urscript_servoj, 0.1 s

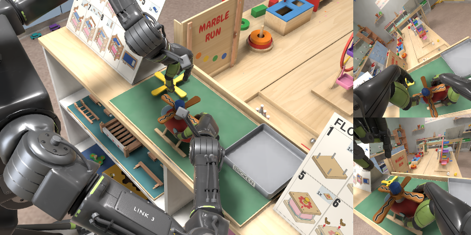R joints 52 48 -79 106 64 -23 56, 447 -32 77, -19 70 -69, 96 28 2, 56, tips 15 12 124, 21 83 126, 4 82 125, -12 83 122, -27 82 109. L joints 99 14 -95 111 65 -101 115, 441 3 225, -1 0 -100, -94 -34 1, 23, tips 15 -20 124, 15 -73 125, 6 -44 74, -10 -40 67, -21 -39 60. Torso joints 400. Base. Camera 17 -716 994, 34 59 -73, 87 -50 0
servoj([0.9006, 0.8353, -1.3749, 1.8522, 1.1179, -0.3960, 0.9687]) # right
rq_move(107) # right
set_thumb([0.015, 0.012, 0.124]) # right
set_index([0.021, 0.083, 0.126]) # right
set_middle([0.004, 0.082, 0.125]) # right
set_ring([-0.012, 0.083, 0.122]) # right
set_little([-0.027, 0.082, 0.109]) # right
servoj([1.7335, 0.2366, -1.6541, 1.9294, 1.1276, -1.7627, 2.0019]) # left
rq_move(194) # left
set_thumb([0.015, -0.020, 0.124]) # left
set_index([0.015, -0.073, 0.125]) # left
set_middle([0.006, -0.044, 0.074]) # left
set_ring([-0.010, -0.040, 0.067]) # left
set_little([-0.021, -0.039, 0.060]) # left
set_torso([0.400])
set_base([0.000, 0.000, 0.0000])

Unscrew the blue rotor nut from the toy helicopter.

servoj([0.9021, 0.8362, -1.3746, 1.8533, 1.1188, -0.3972, 0.9689]) # right
rq_move(126) # right
set_thumb([0.015, 0.016, 0.124]) # right
set_index([0.021, 0.078, 0.126]) # right
set_middle([0.004, 0.077, 0.125]) # right
set_ring([-0.012, 0.078, 0.122]) # right
set_little([-0.027, 0.078, 0.109]) # right
servoj([1.7375, 0.2888, -1.6743, 1.9769, 1.0904, -1.6520, 1.8779]) # left
set_index([0.015, -0.073, 0.126]) # left
set_middle([0.006, -0.044, 0.075]) # left
set_ring([-0.010, -0.041, 0.067]) # left
set_little([-0.022, -0.039, 0.060]) # left
set_base([0.000, 0.000, -0.0001])
